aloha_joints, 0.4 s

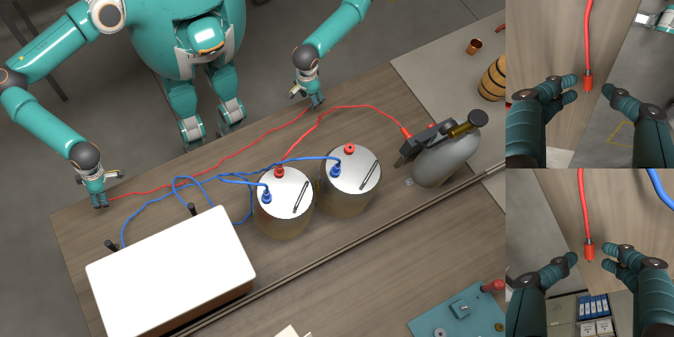R joints 35 85 -32 105 77 -88 40, 395 -474 900, 2 -16 -99, 98 -19 5, 30, tips 0 -24 146, 12 23 146, -12 23 146. L joints 67 65 -62 121 77 -96 82, 381 243 902, 2 16 -99, -97 -22 -6, 30, tips 0 24 146, 12 -23 146, -12 -24 146. Torso joints 484. Base. Camera 1000 -267 2164, -35 17 -92, 45 89 0
[1.176, 1.131, -1.089, 2.111, 1.338, -1.679, 1.437, 0.24, 0.000, 0.024, 0.146, 0.012, -0.023, 0.146, -0.012, -0.024, 0.146, 0.610, 1.477, -0.554, 1.833, 1.339, -1.537, 0.694, 0.24, 0.000, -0.024, 0.146, 0.012, 0.023, 0.146, -0.012, 0.023, 0.146, 0.484, 0.000, 0.000, 0.000]

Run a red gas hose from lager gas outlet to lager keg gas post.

[1.142, 1.135, -1.097, 2.093, 1.307, -1.644, 1.428, 0.15, 0.000, 0.014, 0.143, 0.012, -0.017, 0.144, -0.012, -0.017, 0.145, 0.579, 1.469, -0.560, 1.826, 1.313, -1.497, 0.698, 0.19, 0.000, -0.022, 0.146, 0.012, 0.020, 0.146, -0.012, 0.021, 0.146, 0.484, 0.000, 0.000, 0.000]
